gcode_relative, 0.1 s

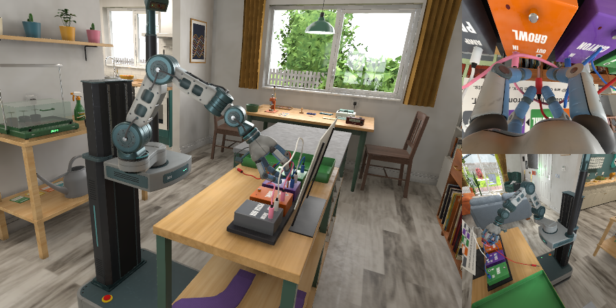R 647 13 145, 69 17 -71, 32 80 50, 33, tips 0 -32 157, 32 0 157, 0 19 157, -19 0 157. Base. Camera 899 -949 517, -41 86 -31, 89 45 6

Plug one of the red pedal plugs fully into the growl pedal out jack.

G91 G1 X0.0 Y0.0 Z-5.3 A0.0 B0.0 C0.0 S17.7
